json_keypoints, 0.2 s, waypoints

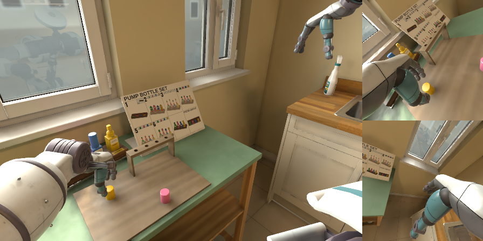R 706 -281 1320, 0 0 -100, 100 0 0, 119, tips 21 -14 152, 30 130 154, 6 130 155. L 625 532 927, 4 -1 -100, -98 21 -4, 53, tips 22 -21 153, 34 -94 155, 9 -94 154. Base. Camera 36 399 1455, 86 -21 -46, -24 -97 -2
{"right": {"points": [706.2, -280.4, 1440.2, 636.6, -280.7, 1320.3, 775.6, -280.5, 1320.2], "thumb": [21.3, -13.6, 151.9], "index": [30.0, 129.6, 153.6], "middle": [5.7, 130.3, 154.5]}, "left": {"points": [620.2, 532.5, 1047.2, 589.7, 539.2, 925.7, 660.8, 524.3, 928.8], "thumb": [21.5, -21.2, 152.8], "index": [33.9, -94.3, 154.5], "middle": [9.4, -94.3, 154.4]}, "base": [0.0, 0.0, 0.000]}

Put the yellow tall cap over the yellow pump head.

{"right": {"points": [705.8, -280.5, 1439.8, 636.4, -280.5, 1319.8, 775.4, -280.5, 1319.9]}, "left": {"points": [620.0, 532.8, 1037.1, 591.1, 539.3, 915.7, 659.3, 524.2, 918.8], "thumb": [20.9, -22.3, 153.5], "index": [33.9, -92.2, 154.5], "middle": [9.4, -92.3, 154.3]}, "base": [0.0, -0.5, 0.000]}
